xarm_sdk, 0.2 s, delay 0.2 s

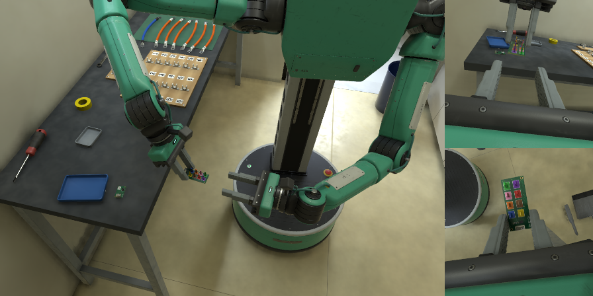R 491 -392 973, 11 41 -90, 97 -25 1, 29. L 513 -275 960, -21 -98 0, -98 21 0, 46. Camera 1005 -245 1679, -65 -7 -76, -10 99 0
right.set_servo_cartesian([490.6, -392.0, 972.8, 179.6, -25.4, 75.7])
right.set_gripper_position(225)
left.set_servo_cartesian([512.9, -274.6, 960.3, 101.6, -89.7, -23.7])
left.set_gripper_position(356)

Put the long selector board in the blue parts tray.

right.set_servo_cartesian([488.4, -458.9, 966.4, 179.4, -25.2, 49.7])
right.set_gripper_position(189)
left.set_servo_cartesian([512.2, -275.6, 960.3, 116.3, -89.7, -38.4])
